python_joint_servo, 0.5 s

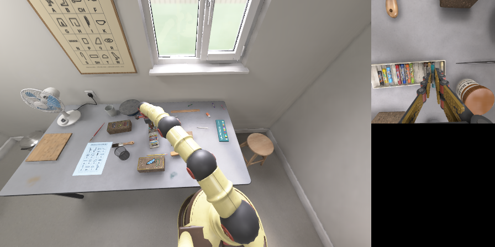R joints -34 69 13 38 -2 55 115, 731 470 60, 8 2 -100, 98 18 9, 10. Torso joints 249. Base. Head -3 53. Camera 54 194 992, 60 -3 -80, -5 -100 0
arm.servo_j([-0.601, 1.200, 0.226, 0.665, -0.039, 0.963, 2.016])
arm.gripper.move(0.010)
torso.move(0.249)
base.move(0.000, 0.000, 0.000)
head.move(-0.050, 0.921)

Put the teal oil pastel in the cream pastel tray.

arm.servo_j([-0.593, 1.368, 0.131, 0.514, -0.036, 1.049, 1.994])
arm.gripper.move(0.025)
